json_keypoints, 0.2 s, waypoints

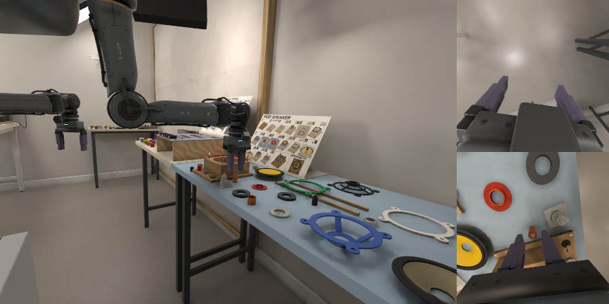R 253 -572 856, 0 1 -100, -45 89 0, 34. L 428 179 874, 0 0 -100, 0 -100 0, 94. Camera -510 -545 1055, 98 0 -18, 1 -100 4
{"right": {"points": [252.2, -572.2, 976.3, 264.9, -595.5, 856.2, 240.5, -547.6, 856.4]}, "left": {"points": [428.2, 179.5, 994.0, 428.2, 122.5, 874.0, 428.2, 236.5, 874.0]}}

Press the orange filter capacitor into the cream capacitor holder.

{"right": {"points": [251.3, -572.4, 964.3, 263.9, -595.7, 844.2, 239.5, -547.8, 844.4]}, "left": {"points": [427.8, 179.7, 994.1, 427.6, 122.6, 874.1, 427.9, 236.6, 874.1]}}
